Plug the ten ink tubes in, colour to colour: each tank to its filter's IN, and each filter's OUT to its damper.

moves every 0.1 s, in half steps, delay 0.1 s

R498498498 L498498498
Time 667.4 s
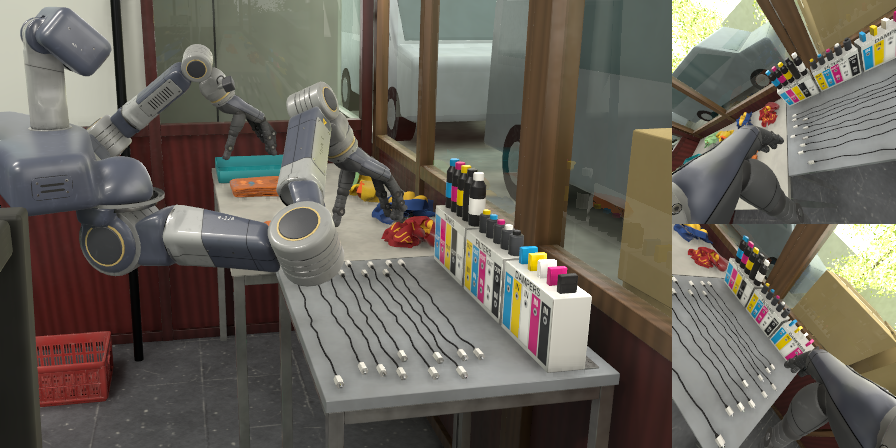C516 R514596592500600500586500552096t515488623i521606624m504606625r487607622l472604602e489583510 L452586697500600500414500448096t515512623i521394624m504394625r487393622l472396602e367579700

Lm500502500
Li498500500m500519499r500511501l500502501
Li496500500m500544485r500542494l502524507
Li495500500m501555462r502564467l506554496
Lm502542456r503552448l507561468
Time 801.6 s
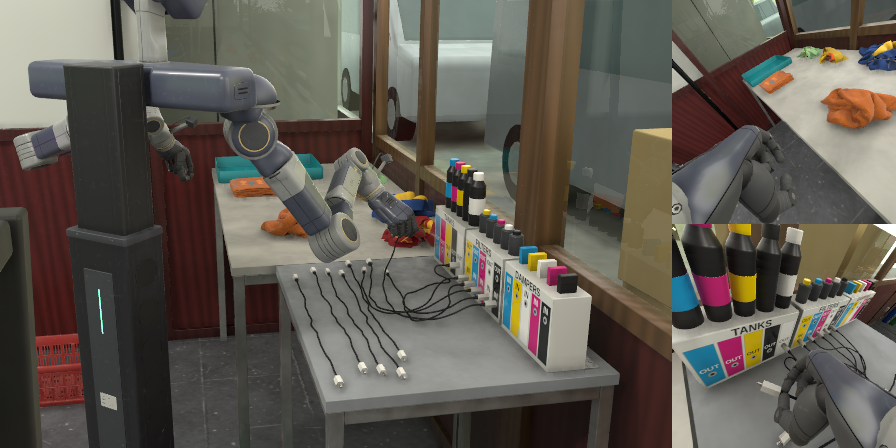C516 R547649734524592532569507428000t517538606i519552608m507545563r490542556l478542551e500629666 L397626798526597498493500400007t518469606i518437608m507456574r490460566l479460559e307595751

R529518463503558504500t504523484i505478483
R532534470503558504500t503519487i504482486m500501499r500501499l500501499
R535544476503558504500t502516491i503485490m500501498r500501498
R534546484501550504500t502512493i502488492
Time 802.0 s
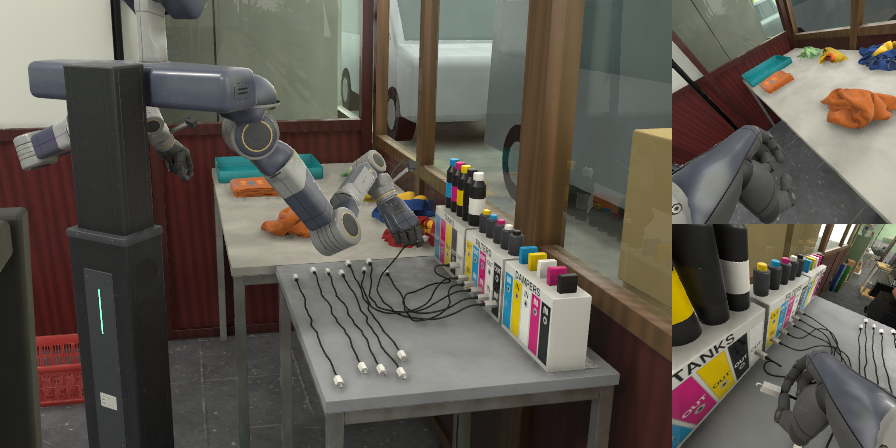C516 R553653727532592523536510407000t517538606i519552608m507545562r490543556l478542551e501627672 L397626798526597498493500400007t518469606i518437608m507456574r490460566l479460559e307595751

R529542492502540502500t503514492i503487491m500499500r500501500
R525534497502522502500t503516490i503484489r500500501l500499501
R518524498502508500500m500500501
R510514497t503513492i503487491
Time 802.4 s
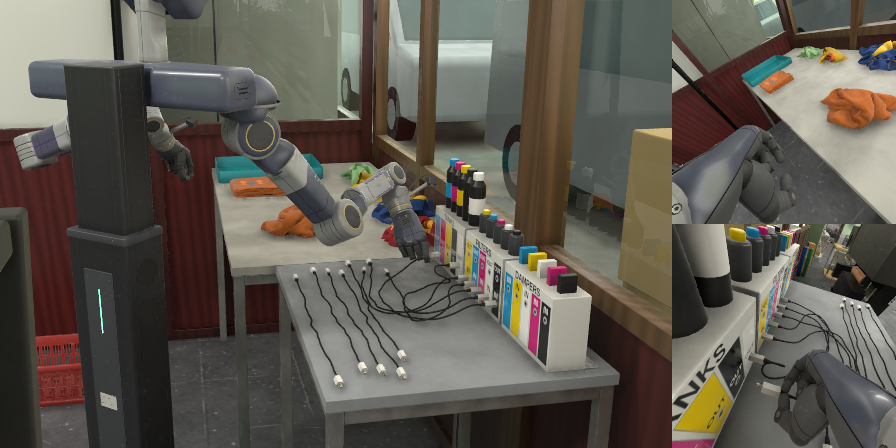C516 R561663725535593514506512401000t517538606i519552608m507545561r490543555l478542550e503624679 L397626798526597498493500400007t518469606i518437608m507456574r490460566l479460559e307595751

R504506499t502513493i502488492l501500500
Rm500500501
hold
hold
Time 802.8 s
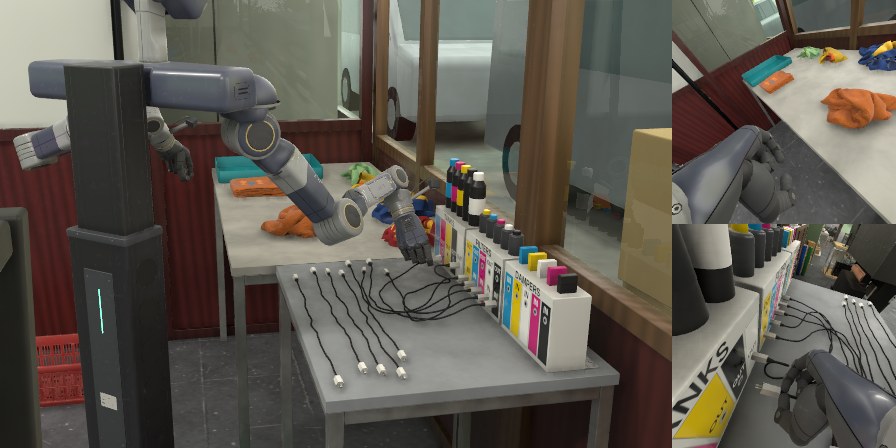C516 R562665725535592514506513401000t517537606i520552608m507545562r490543556l478542551e503623680 L397626798526597498493500400007t518469606i518437608m507456574r490460566l479460559e307595751

R516500500499500510500
R530502502498500518500
R528502504498500512500t503514492i502486491
R518500502499500504500t503513493i502488492
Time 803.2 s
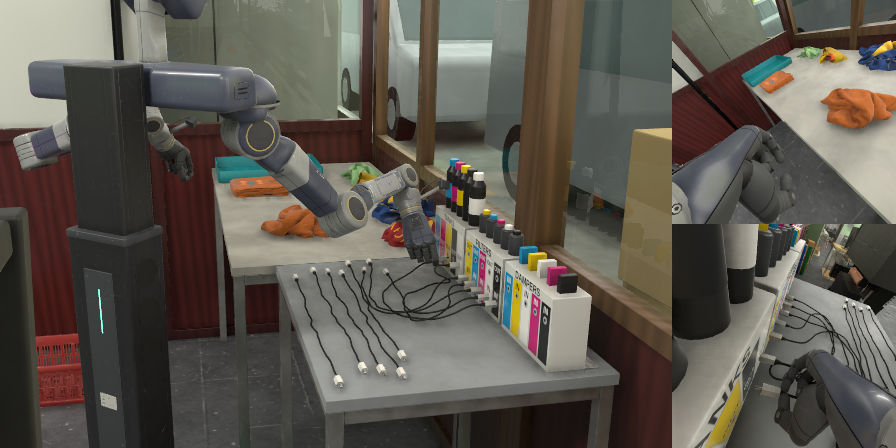C516 R565665726529595513505512401000t516538606i520552608m507545563r490543556l478542551e505620683 L397626798526597498493500400007t518469606i518437608m507456574r490460566l479460559e307595751

R510498499
R510496501
R514494502501502492500t503514492i503486491e510488503
R518492504504502486500t504517490i504484489
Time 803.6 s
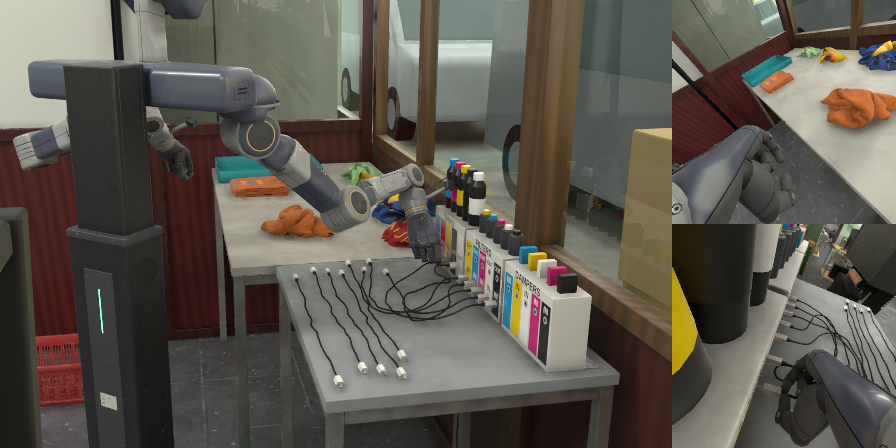C516 R568665726528595512504511401000t515538606i519553608m507545563r490543556l478542551e507617685 L397626798526597498493500400007t518469606i518437608m507456574r490460566l479460559e307595751

R518492502t505519488i504482486
Rt506521486i505480484
Rt506523484i505478482
Rt507524482i506476480
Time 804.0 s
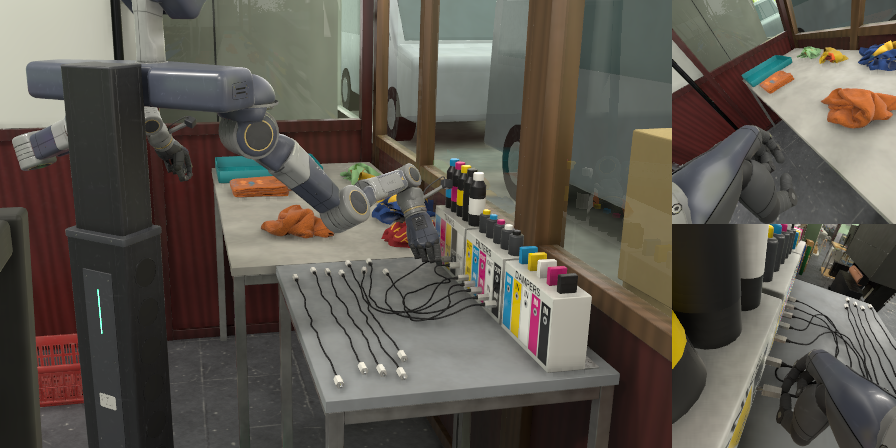C516 R568665726532594513504512401000t514539606i519553608m507545563r490543556l478542551e507617684 L396626798526597498493500400007t518469606i518437608m507456574r490460566l479460559e307595751

hold
R516494504
R508498501500498502500
R498502498499496508500
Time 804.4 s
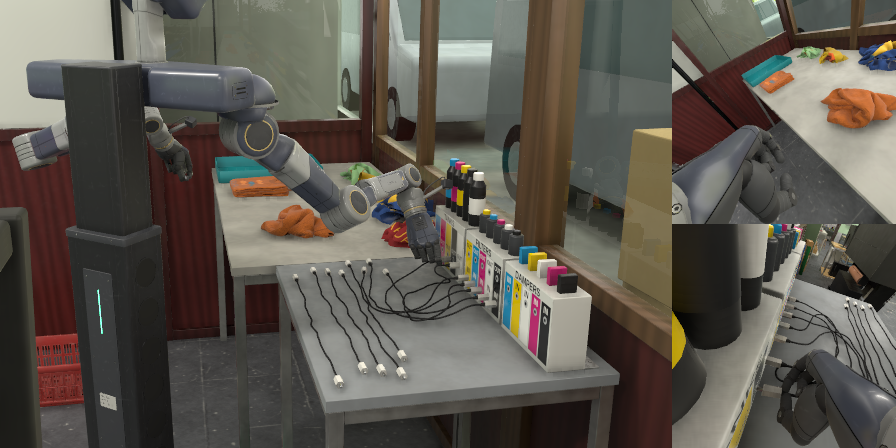C516 R568665726532594513504512401000t514539606i519553608m507545563r490543556l478542551e507617684 L397626798526597498493500400007t518469606i518437608m507456574r490460566l479460559e308595751

R488502496499498508500
R479502493
R471498492501500494500t507521485i505479484
R471494492502498486500t506518488i504482487
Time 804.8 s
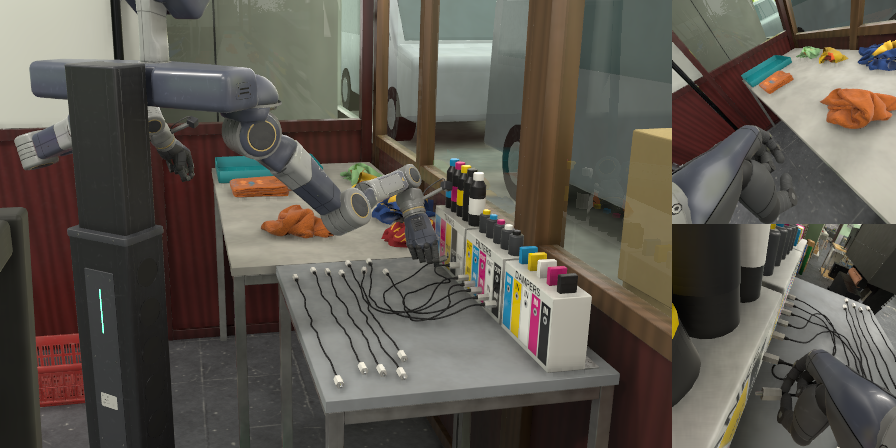C516 R565666726528595513504512401000t514539606i519552608m507545563r490543556l478542551e507618683 L398626798526597498493500400007t518469606i518437608m507456574r490460566l479460559e308595751

R478494495502498488500
R490498497501500494500
Rt506517489i503483488
R500500498t506513493i503487492m500500499
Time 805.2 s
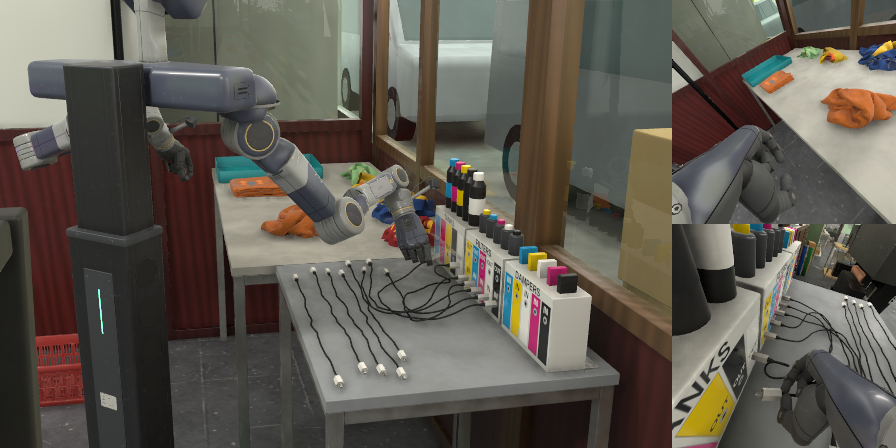C516 R562665725535593514506512401000t513539606i519552608m507545563r490543556l478542551e504623680 L397626798526597498493500400007t518469606i518437608m507456574r490460566l479460559e307595751

Rt506512493
hold
R500498498500502500500m500500501
R504502501504512501500
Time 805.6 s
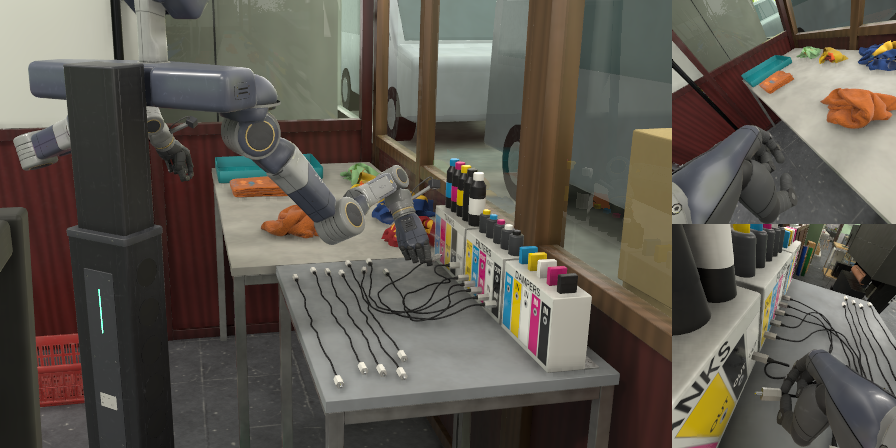C516 R562665725535593514506512401000t514538606i519551608m507545562r490543556l478542551e504623680 L397626798526597498493500400007t518469606i518437608m507456574r490460566l479460559e307595751

R510504501506522503500
R512504502506526503500
R514504502506528503500
R512506502505528505500
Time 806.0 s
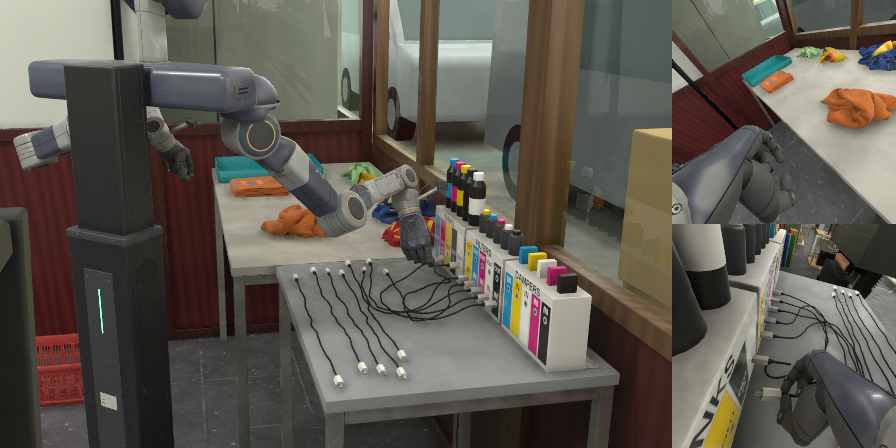C516 R564666726535593512492515401000t514538606i519551608m507545563r490543556l478542551e505620684 L397626798526597498493500400007t518469606i518437608m507456574r490460566l479460559e307595751

R510504501505526505500
R512502502504516502500
R512500500502506500500
R510498499
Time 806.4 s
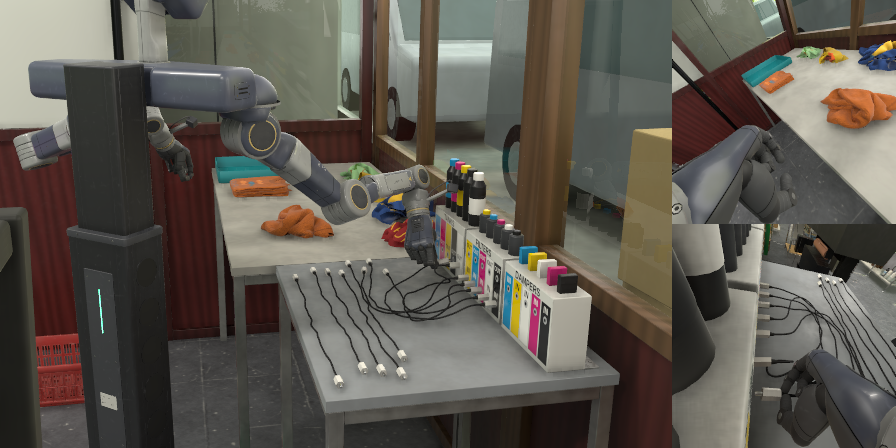C516 R567667726535593508474518405000t514538606i519551608m507545563r490543556l478542551e507614690 L397626798526597498493500400007t518469606i518437608m507456574r490460566l479460559e307595751

R510496501
R510492501502500498500
R510490499503500494500t506516491i503485489
R510492497t506518489i504483487
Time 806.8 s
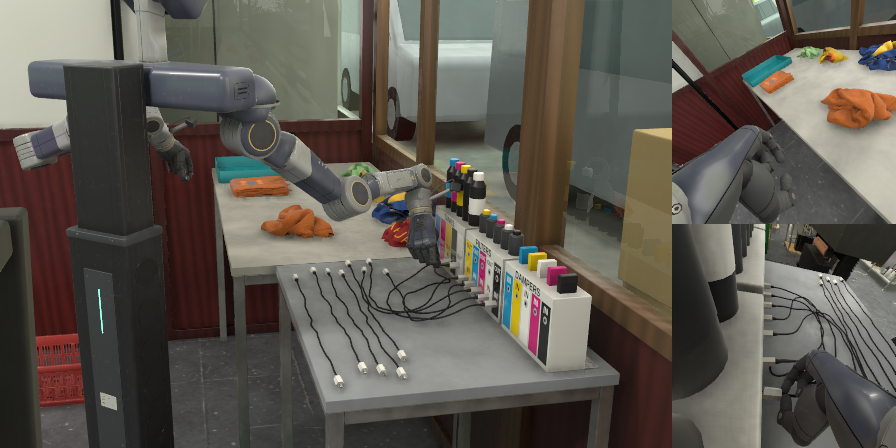C516 R568666727535593509474519405000t513538606i519552608m507545563r490543556l478542551e508612691 L397626798526597498493500400007t518469606i518437608m507456574r490460566l479460559e307595751

Rt507521487i504481485
Rt508522485i505479483
Rt509524482i506477480
R510494501500500498500t509525481i506476479
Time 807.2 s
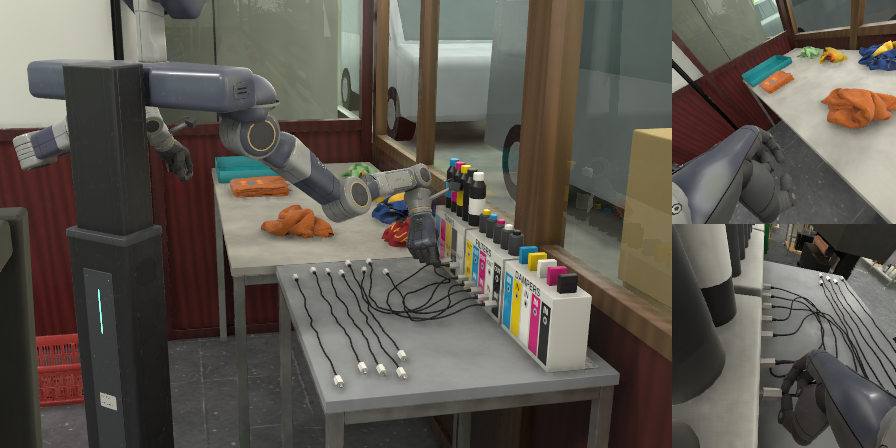C516 R569666727536593509474520406000t513539606i519552608m507545563r490543556l478542551e508613690 L397626798526597498493500400007t518469606i518437608m507456574r490460566l479460559e307595751

R512488502501500494500
R516482500501500490500
R518484500
hold
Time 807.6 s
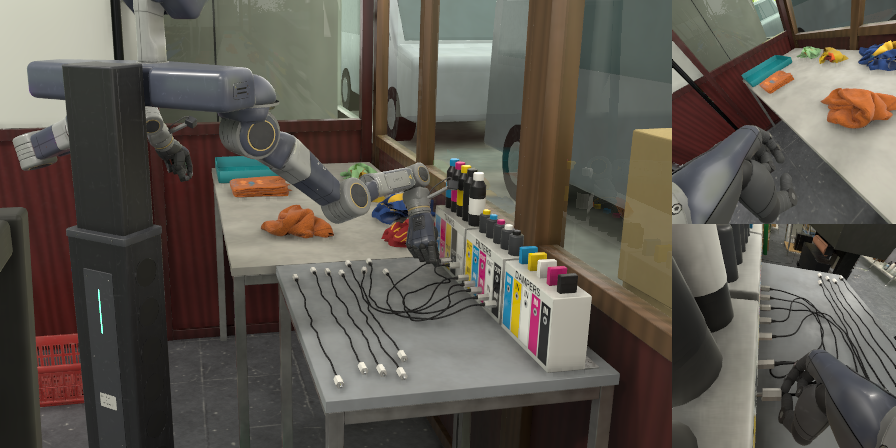C516 R569665727539592509473520406000t512540606i519552608m507545563r490543556l478542551e507614690 L397626798526597498493500400007t518469606i518437608m507456574r490460566l479460559e307595751

R518490502
hold
hold
R522490503503500492500
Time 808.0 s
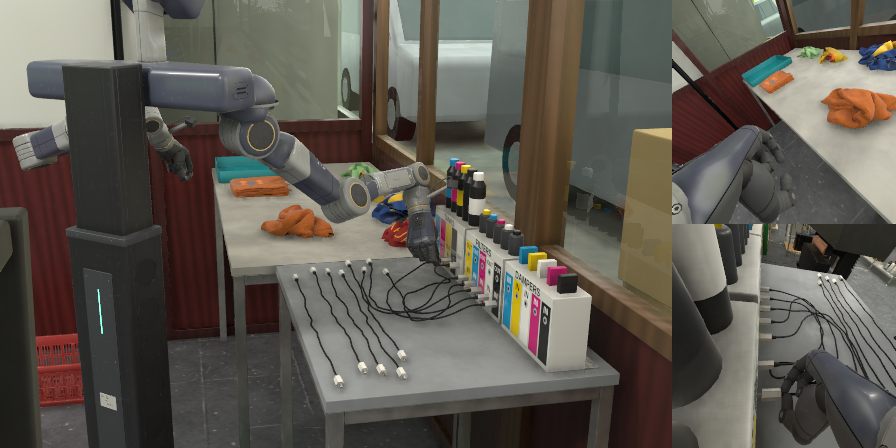C516 R569665726539592508473520406000t512540606i519552608m507545563r490543556l478542551e508613690 L397626798526597498493500400007t518469606i518437608m507456574r490460566l479460559e307595751

R526490505503500490500
R524490505503500492500
R520492505
hold
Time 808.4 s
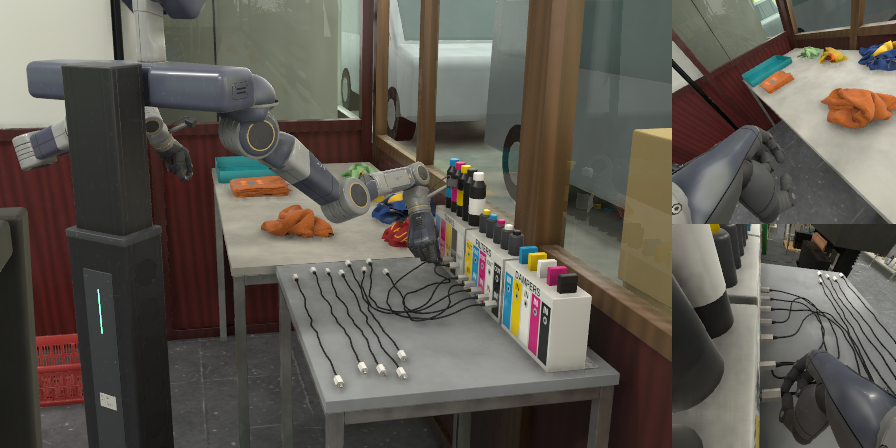C516 R570664727542590509473522406000t512541606i519553608m507545563r490543556l478542551e507614690 L397626798526597498493500400007t518469606i518437608m507456574r490460566l479460559e307595751

hold
R520492503501498494500
R522490505
R524490505503498492500
R526490505503498490500
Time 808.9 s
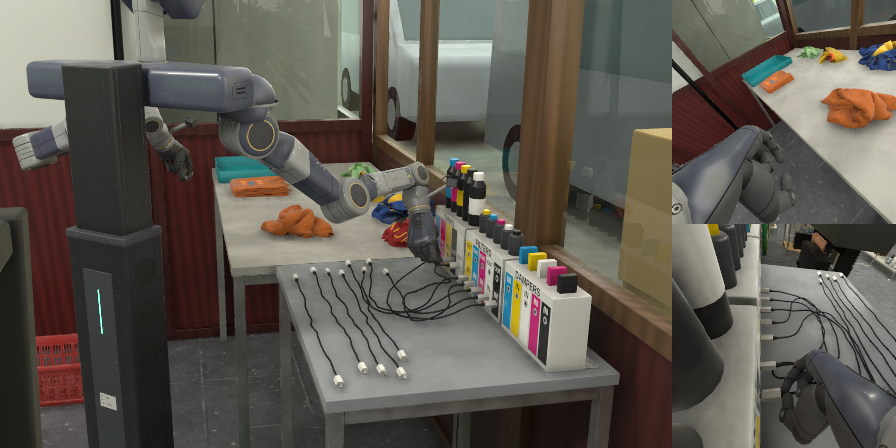C516 R570664727543590508473522406000t512541606i519554608m507545563r490543556l478542551e507614690 L397626798526597498493500400007t518469606i518437608m507456574r490460566l479460559e308595751

R528492506503500490500
R527492508
R527490508
R529488508
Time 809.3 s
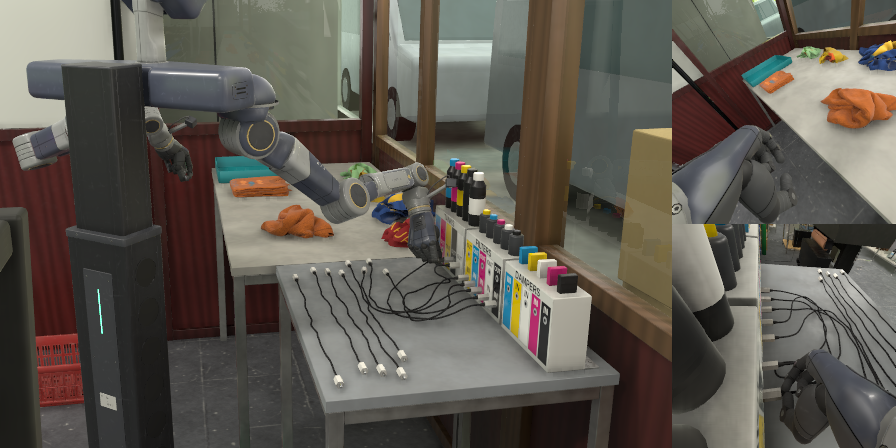C516 R571664727545589509472523407000t512542606i519555608m507545563r490543556l478542551e507614690 L397626798526597498493500400007t518469606i518437608m507456574r490460566l479460559e308595751

R531488506
R533488506
hold
R533486506
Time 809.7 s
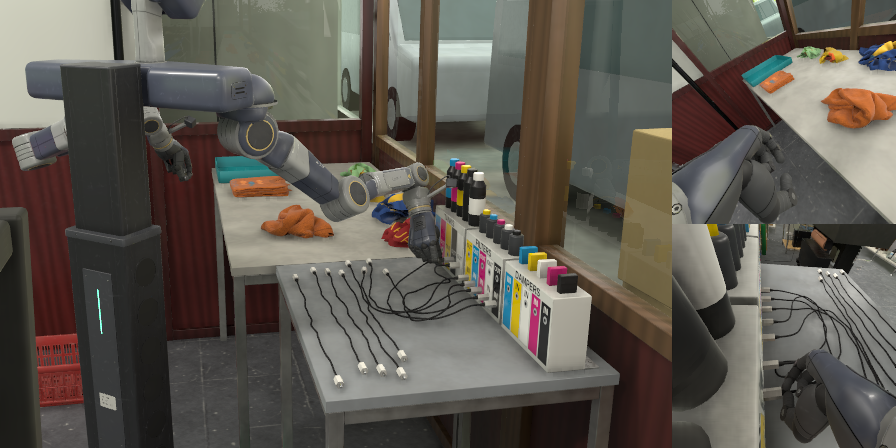C516 R571664727545589508472523407000t511543605i519556607m507545563r490543556l478542551e508613691 L396626798526597498493500400007t518469606i518437608m507456574r490460566l479460559e308595751

hold
hold
R514488500
R497490496t510520483i506474482
R493492495t509514488i505479486m500499502r500499502l500499501
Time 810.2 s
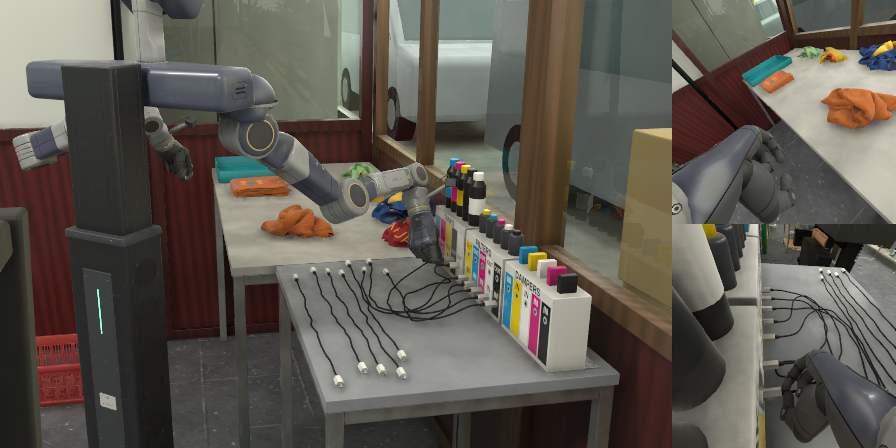C516 R571664727547588510473524407000t511543606i519555608m507545563r490543556l478542551e507614690 L397626798526597498493500400007t518469606i518437608m507456574r490460566l479460559e308595751

Rt506502497i501495495m500498507r500497506l501498506
Rt505491501i499507500m499500508r500498507
Rt505490502i499510500m499500506r500499505l501498507
R498492498t507490502i499510501m500501504
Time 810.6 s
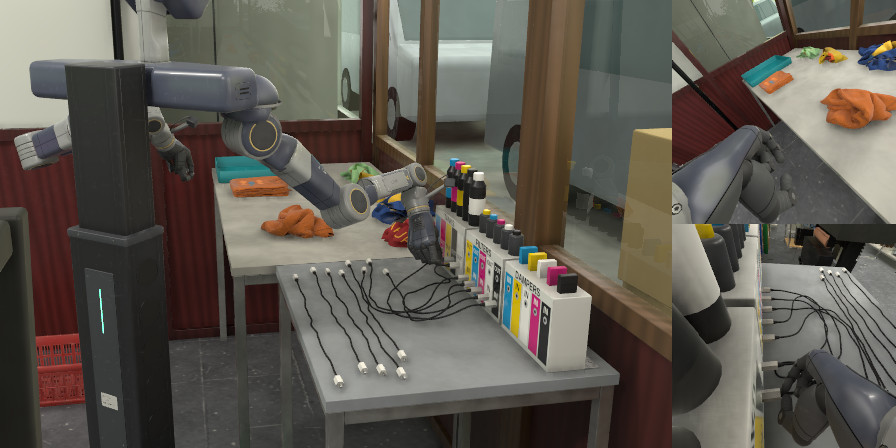C516 R571664727547588510474525407000t514537606i519557607m506544570r490541562l479540556e506616688 L397626798526597498493500400007t518469606i518437608m507456574r490460566l479460559e308595751

Rt505492500i499505500m500500502r500500502
Rt502498499i500501500m500500502r500500502
Rt499502499i500499500r500500502
Rr500500502
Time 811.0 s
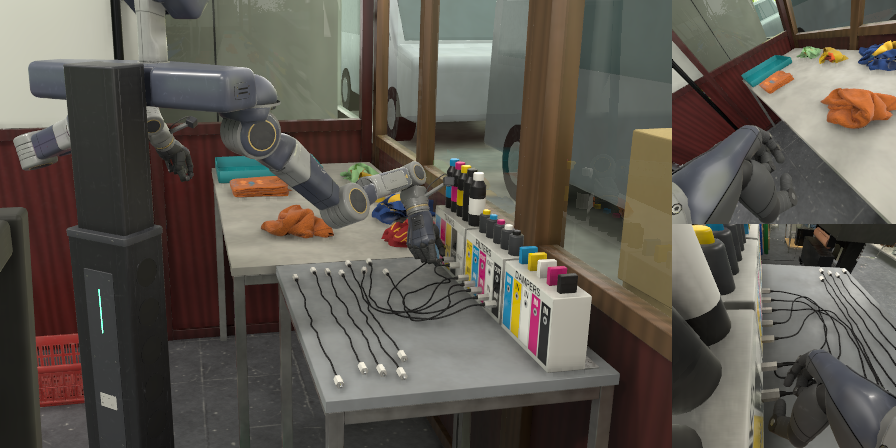C516 R570663727547588510474525407010t519529607i518564608m506544573r490541564l479539559e506616688 L397626798526597498493500400007t518469606i518437608m507456574r490460566l479460559e307595751

R494496497i500499500m500499501
R484486496
R475476493500496500500
R467472492498482498500e494522469
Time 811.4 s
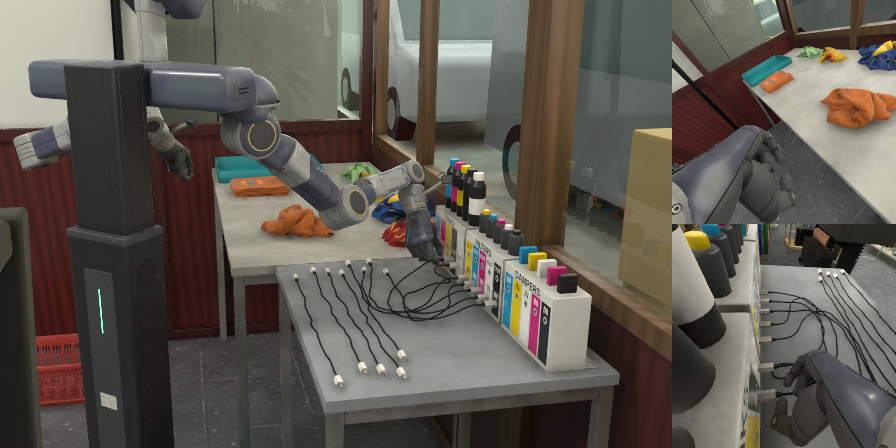C516 R568661727547588510474525407007t518531607i518563608m506543574r490541566l479539559e506617687 L397626798526597498493500400007t518469606i518437608m507456574r490460566l479460559e307595751

R463472489494468497500e490530456
R459476489492452497500
R457480490493442495500
R457484490493440495500
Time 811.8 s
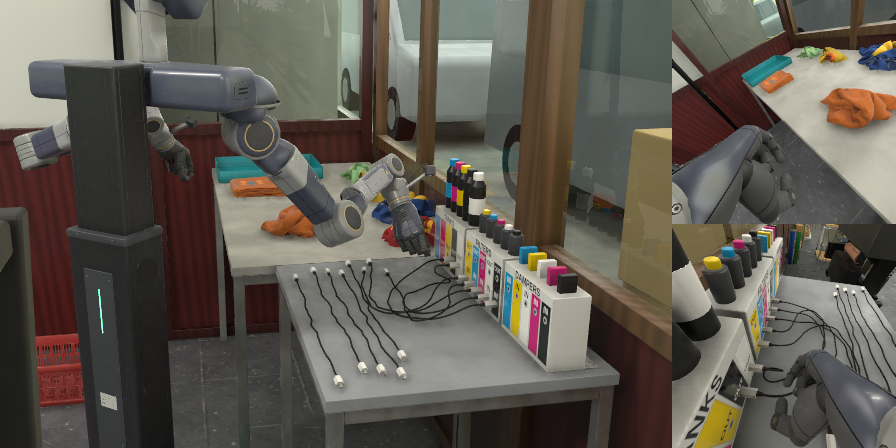C516 R561656725545587518497522402007t518531607i518563608m506543574r490541566l479539559e503624678 L397626798526597498493500400007t518469606i518437608m507456574r490460566l479460559e307595751

R459490493493438495500
R459496493491438495500e470530438
R461500493491438495500
R465504493493438495500
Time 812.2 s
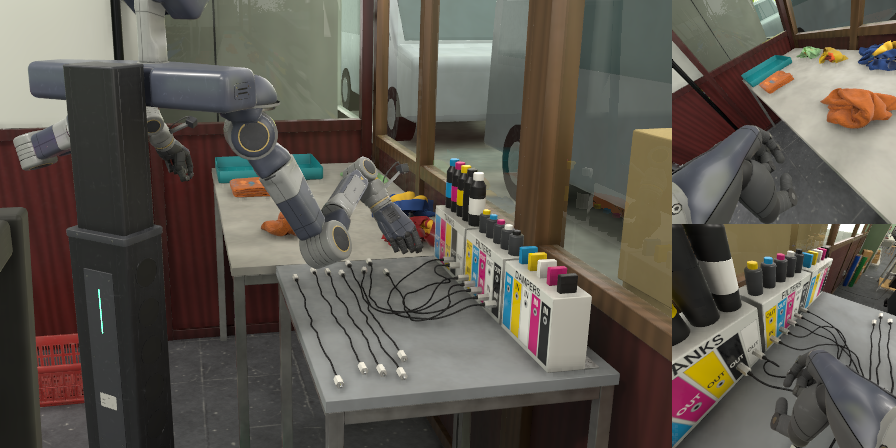C516 R551654724537587532542515411007t518531607i518563608m506543574r490541566l479539559e496632664 L397626798526597498493500400007t518469606i518437608m507456574r490460566l479460559e307595751

R467508494492438497500
R468512496490438497500e440522448
R470514496491438495500e433520455
R476518497493438495500e422520464
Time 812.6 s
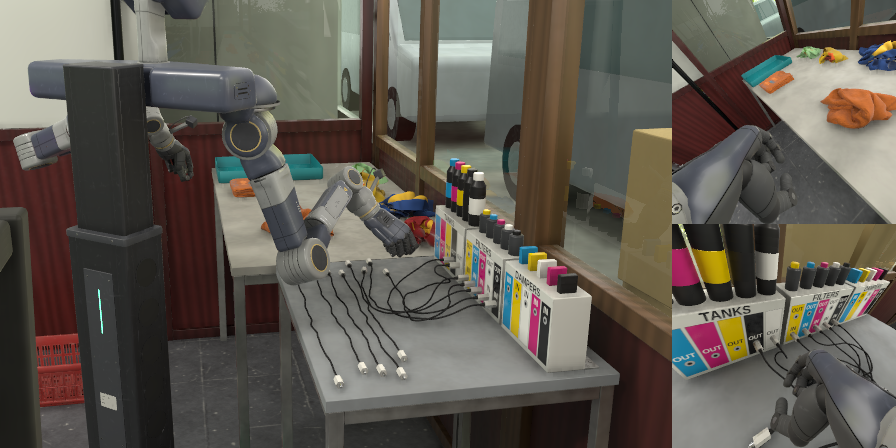C516 R543656724520589541582507444007t518531607i518563608m506543574r490541566l479539559e484638652 L397626798526597498493500400007t518469606i518437608m507456574r490460566l479460559e307595751

R480522497493438495500e418518475
R484526498493438495500e414516497
R488526498493440495500e410514527
R494522499493448495500e430510539
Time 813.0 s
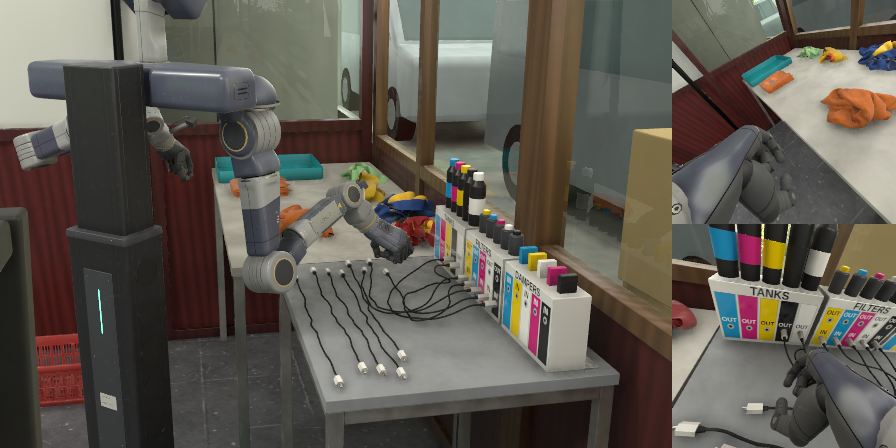C516 R538662724503591541599502487007t518531607i518563608m506543574r490541566l479539559e466642647 L397626798526597498493500400007t518469606i518437608m507456574r490460566l479460559e307595751

R500520498495458495500e462504529
R500518498496468498500e486500512
R502514496496480498500e498500504
R501510496498490500500
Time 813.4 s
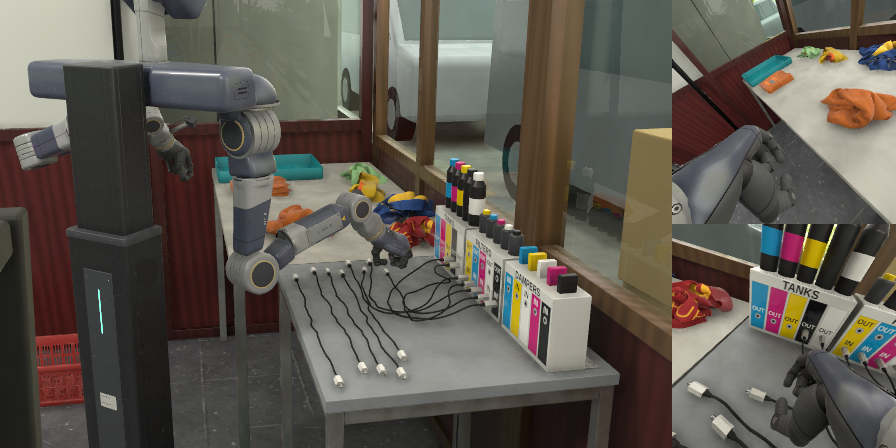C516 R537666724494592538599500516007t518531607i518563608m506543574r490541566l479539559e456643653 L397626798526597498493500400007t518469606i518437608m507456574r490460566l479460559e307595751

R500506498
R500502498
hold
hold
R496514516
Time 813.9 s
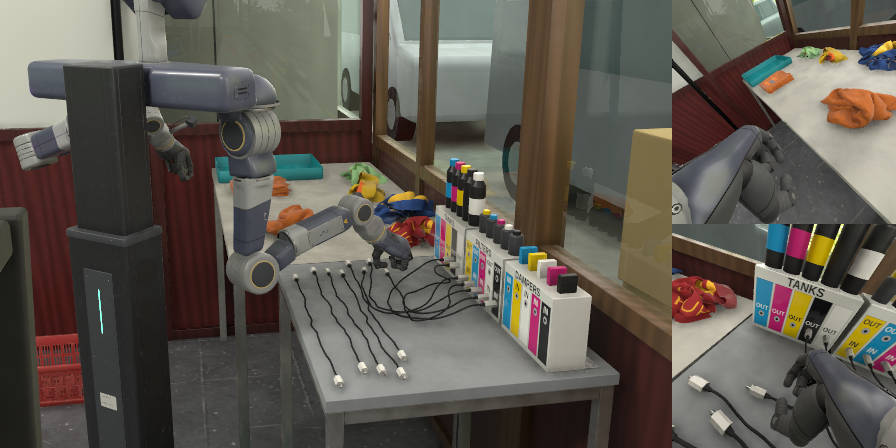C516 R537667724493593537598500518007t518531607i518563608m506543574r490541566l479539559e456643653 L397626798526597498493500400007t518469606i518437608m507456574r490460566l479460559e307595751

R494530531e510500499
R495534524e504500502
R497528510t500503500i500496500
R500522500t500504500i501495500
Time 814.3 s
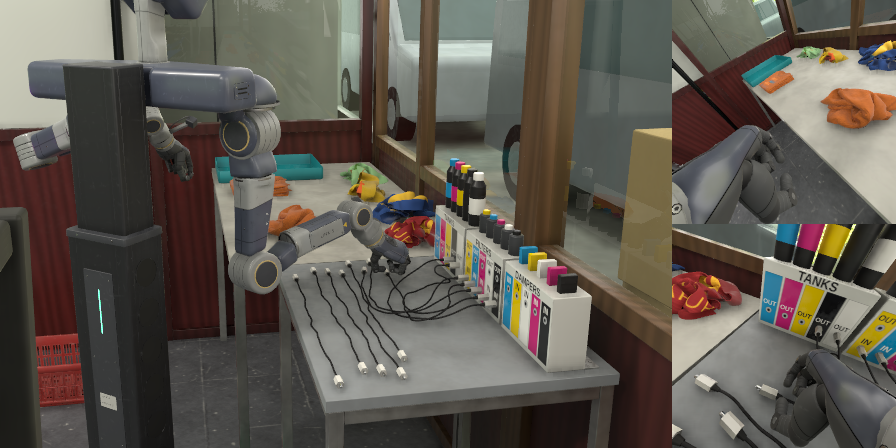C516 R536672729493593537598500519007t518531607i518563608m506543574r490541566l479539559e457643653 L397626798526597498493500400007t518469606i518437608m507456574r490460566l479460559e307595751

R500516498
R500510498t500503500i501495500
Ri500495500
Ri500495500
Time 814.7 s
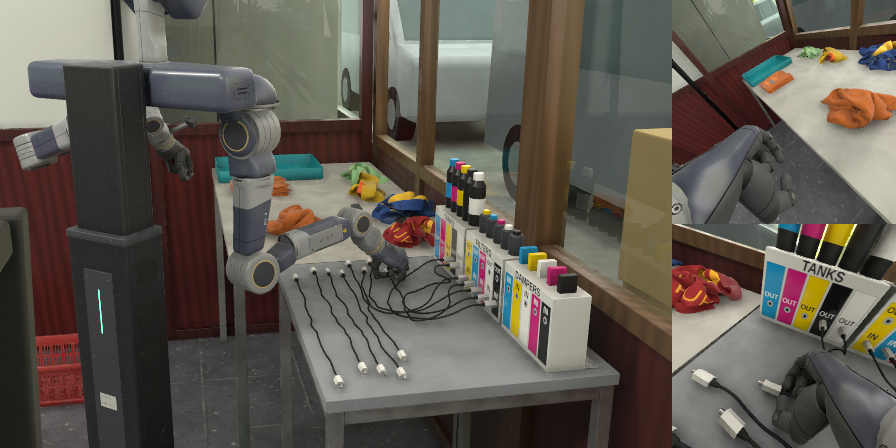C516 R536676729493593537598500518000t518535606i519558608m506543574r490541566l479539559e456643654 L397626798526597498493500400007t518469606i518437608m507456574r490460566l479460559e307595751

Rt500501498i500496498
Rt501511493i502488492m500500498r500500498l500501498
Rt503520486i505482485m500500497r500500497l501500497
Rt503523485i504479484m500500497l501500497
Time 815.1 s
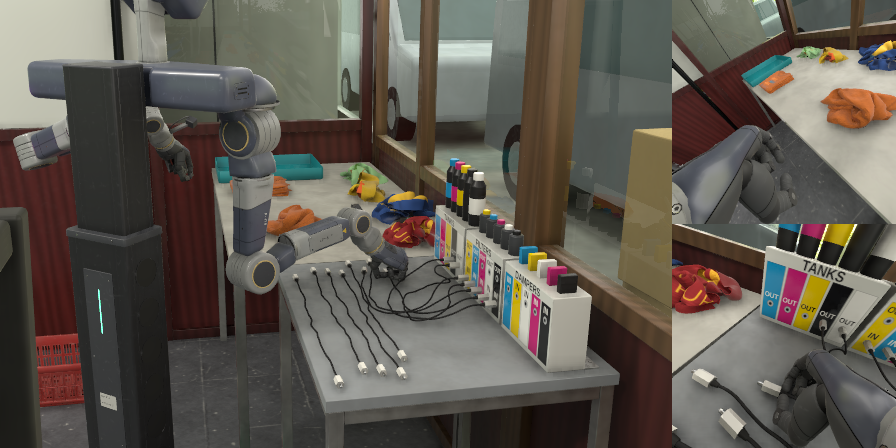C516 R536676729493593537598500518000t518536605i519554607m506543573r490541566l479539559e456643654 L397626798526597498493500400007t518469606i518437608m507456574r490460566l479460559e307595751

Rt502518489i502484489m500500497r500500497l501501497
R501496496t502513493i502487493m500500497r500500497l501500498
R502482498t502510495i502490495m500500497l500500498
R506464501500504500500t502511494m500500497r500500497l500500498
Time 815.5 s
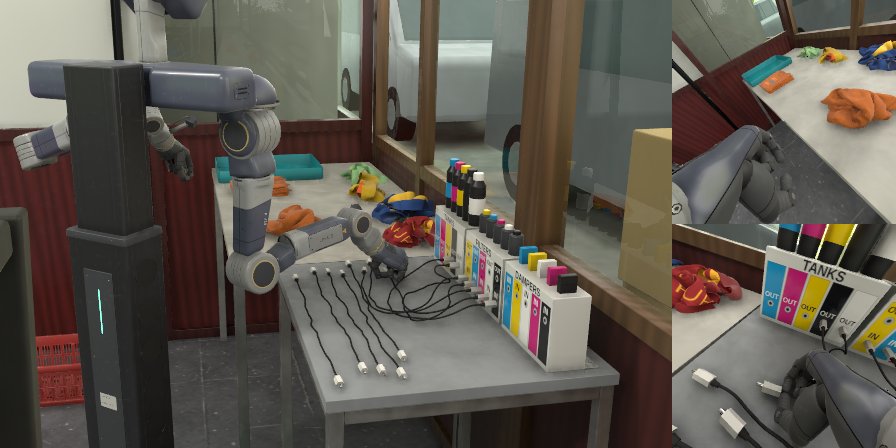C516 R536676729493593537598500518000t517538605i520553607m506543569r490541561l479540555e456643654 L397626798526597498493500400007t518469606i518437608m507456574r490460566l479460559e307595751

R510444503503518504500i502489494m500500497l500500498
R513432508507536511500
R514426516510548513500t502513493i503488493m500500497r500501497l500501498
R515428524512556516500t502516491i503485490m500501498
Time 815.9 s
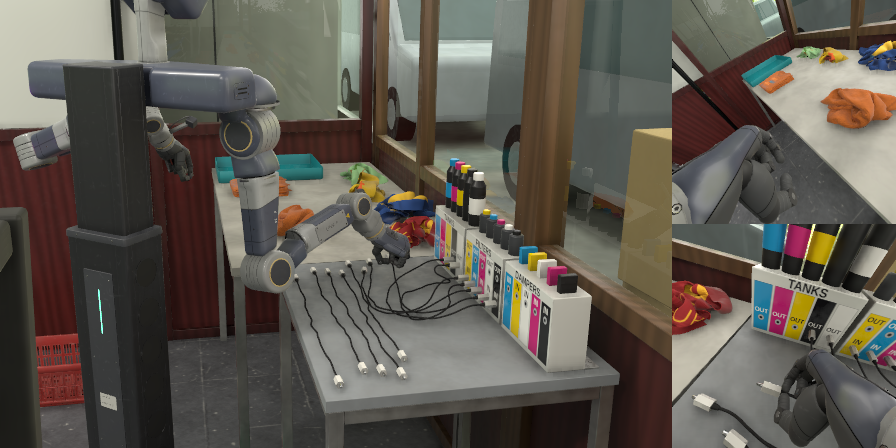C516 R538665730495592540600503504000t517537606i519553607m506543566r490540559l479540553e467642650 L397626798526597498493500400007t518469606i518437608m507456574r490460566l479460559e307595751

R512438532512558516500t503518489i504483488m500501498
R511450538512558516500t503521487i504481486m500501499r499501499l500501499
R511464540512560516500t504523484i505480484m500501499e577466562
R511478542512560516500t504525482i505478482r500502499e562464569
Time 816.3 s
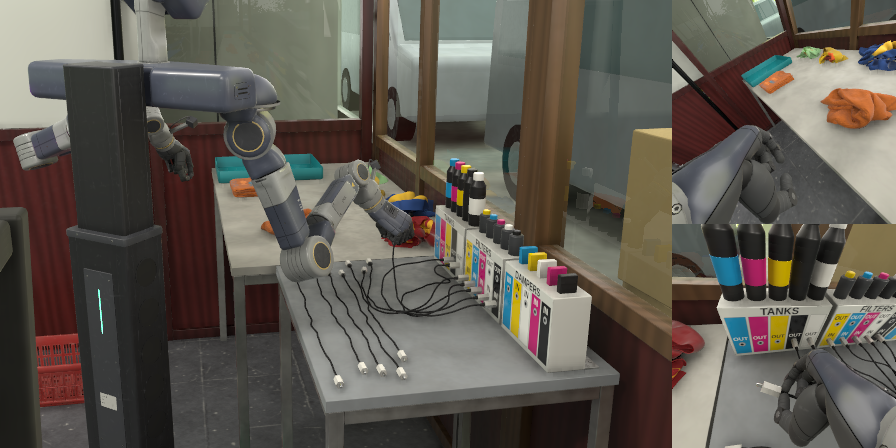C516 R542652738504588548592516464000t517538606i519552607m506544563r490541556l478541551e488637657 L397626798526597498493500400007t518469606i518437608m507456574r490460566l479460559e307595751

R510492544512558516500e545466572
R510502544512558516500t505524483
R515514542512558516500
R519524541512558516500
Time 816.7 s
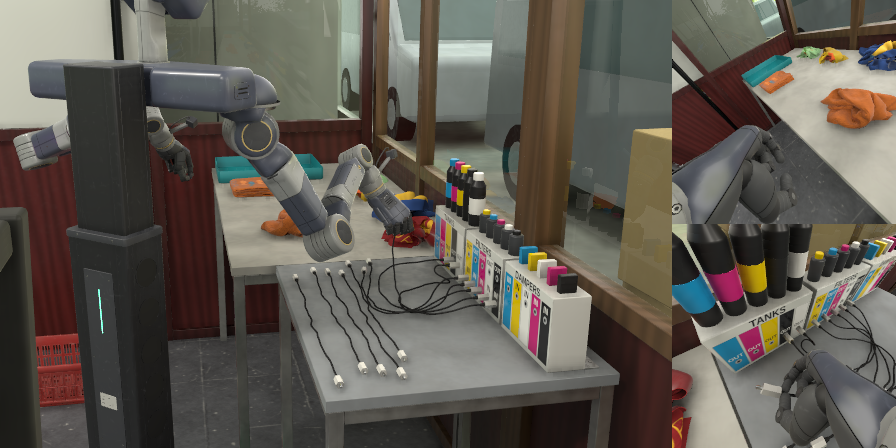C516 R545649748516584551565530430000t516539605i519552607m506545563r490543556l478541551e498629672 L397626798526597498493500400007t518469606i518437608m507456574r490460566l479460559e307595751

R524532535512558516500
R526538530512556516500
R525540523510550513500
R522538515509540511500
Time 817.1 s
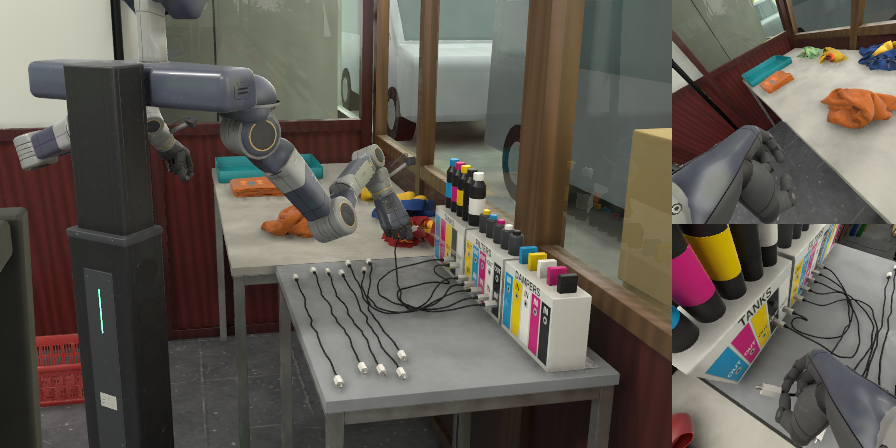C516 R550655755527583549530541414000t516539605i519552607m506545563r490543556l478541551e500623687 L397626798526597498493500400007t518469606i518437608m507456574r490460566l479460559e307595751

R521532509505522507500
R518524502504508501500
R512514500t505523484i505479483
R506506497500500500500t505519488i504482487m500500499r499501499l500501499
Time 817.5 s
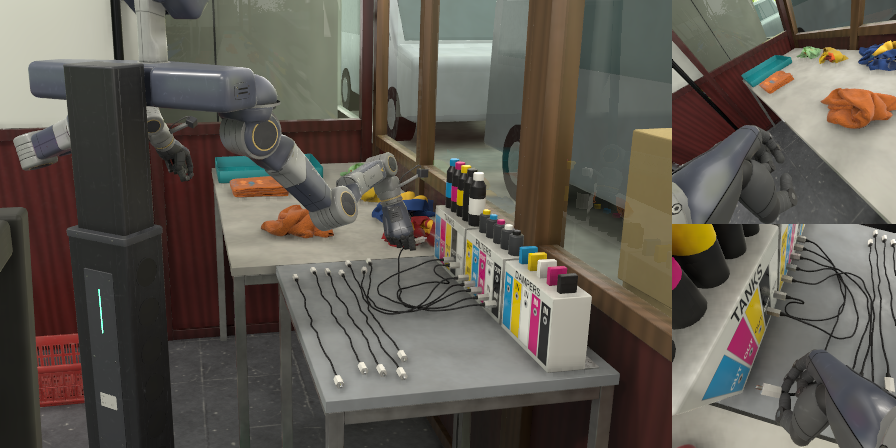C516 R555663759533582546506547412000t516539605i519552607m506545563r490543556l478541551e500619693 L397626798526597498493500400007t518469606i518437608m507456574r490460566l479460559e307595751

R502500498t504515492i503485491m500501498r499501498
Rt503511494i502488493r499501499
Rt503512494m500500499
Rm500499501r500500501l500500501
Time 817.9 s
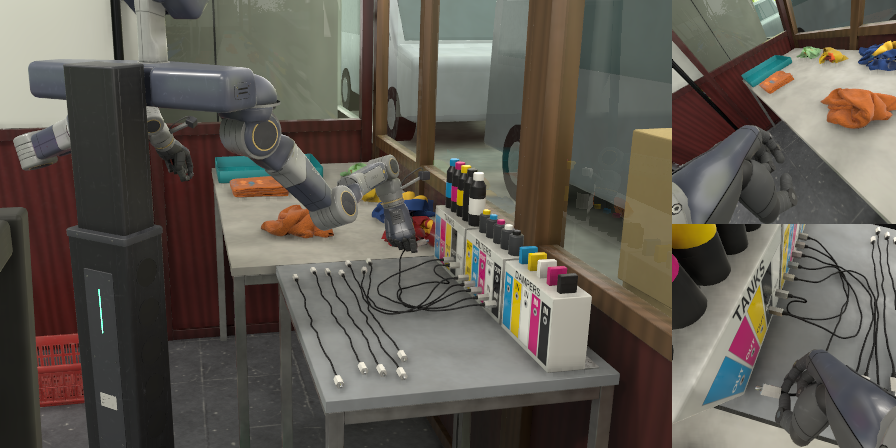C516 R556664759533582546505547412000t516538606i519552608m506546561r490544555l478542550e500619693 L397626798526597498493500400007t518469606i518437608m507456574r490460566l479460559e307595751

hold
R506502499501506506500
R514504502500510514500
R518504504500512516500
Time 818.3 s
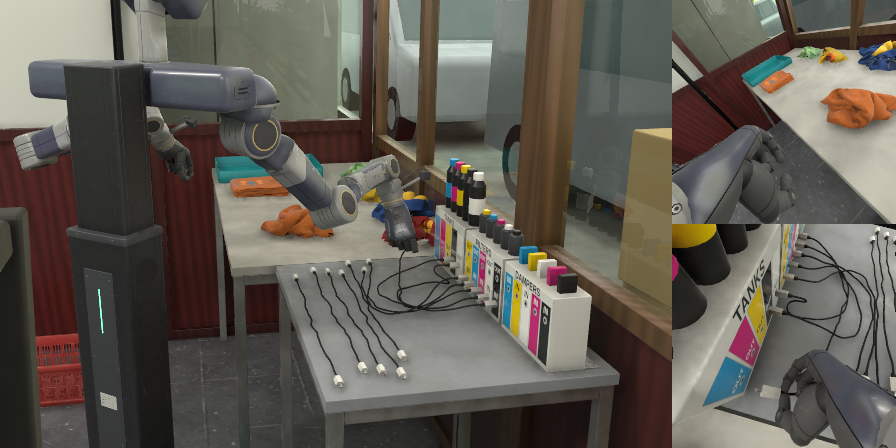C516 R557665759533583546503547412000t516538606i520553608m506545562r490544556l477542551e500618694 L397626798526597498493500400007t518469606i518437608m507456574r490460566l479460559e307595751

R516504504500512516500
R514502502
R512498500
R510498499
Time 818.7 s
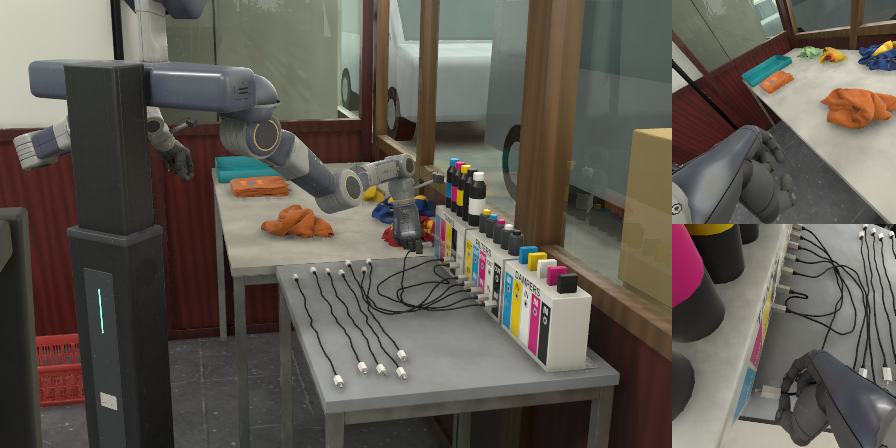C516 R560666760527586543492547412000t516538606i520553608m506545562r490544556l477542551e503610700 L397626798526597498493500400007t518469606i518437608m507456574r490460566l479460559e307595751

R512496502
R514492500501504494500
R518484498504506488500t504515491i502485490m500500501r500499500
R518486498503504490500t505517489i503483488
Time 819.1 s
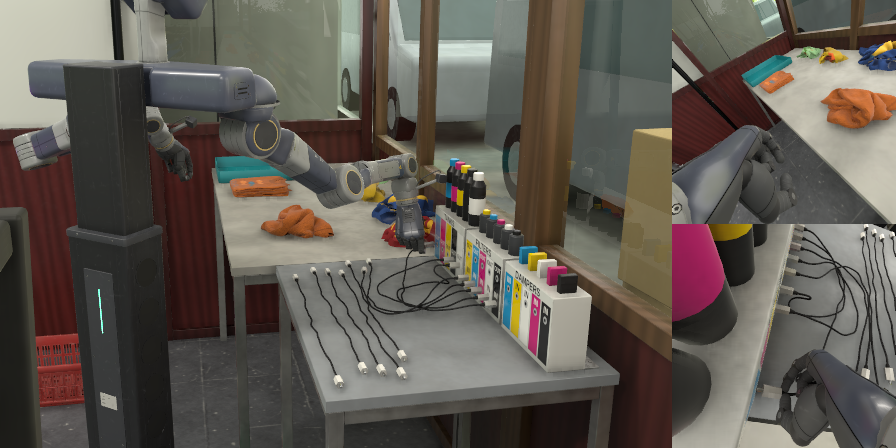C516 R562666760528586543491547412000t514538606i520553608m506545562r490544556l477542551e504608701 L397626798526597498493500400007t518469606i518437608m507456574r490460566l479460559e307595751

Rt506519487i504481485
Rt507521485i505479484
Rt507523483i505477482
Rt507524482i506476481
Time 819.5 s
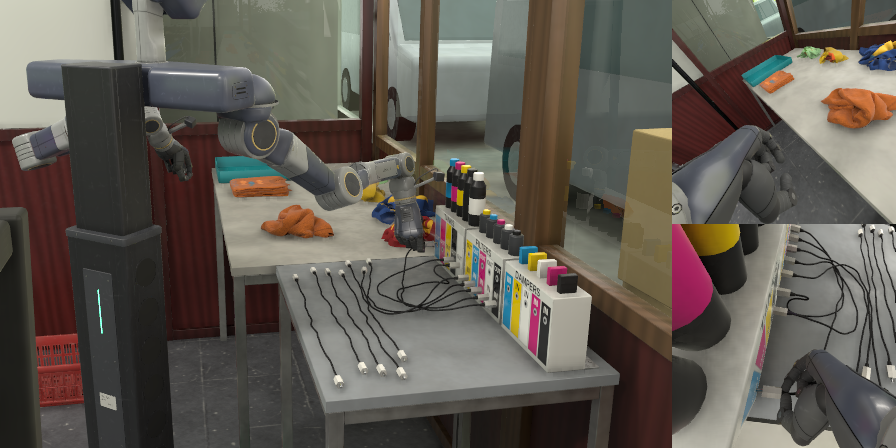C516 R562665760532585543491548413000t514539606i519553608m506545563r490543556l477542551e504609701 L396626798526597498493500400007t518469606i518437608m507456574r490460566l479460559e307595751

hold
hold
hold
R518490500
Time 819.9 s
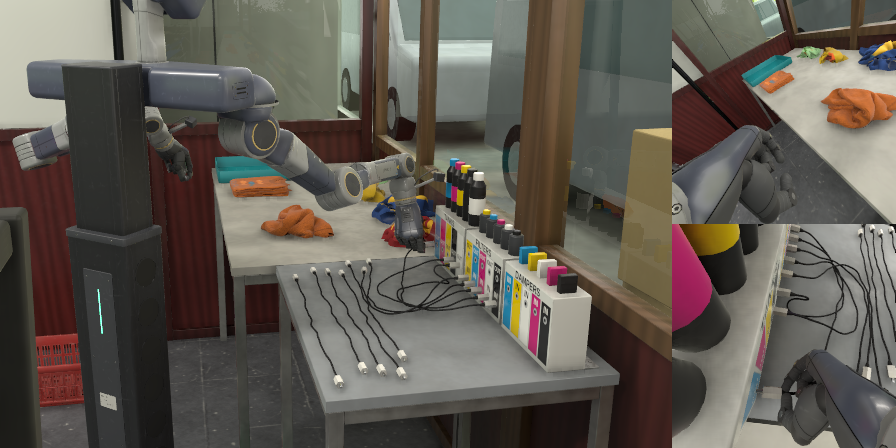C516 R562665760532585543491548413000t513540606i519553608m506545563r490543556l477542551e504609700 L397626798526597498493500400007t518469606i518437608m507456574r490460566l479460559e307595751

hold
R514492500500498498500
R506500501499496504500
R496504499499494508500
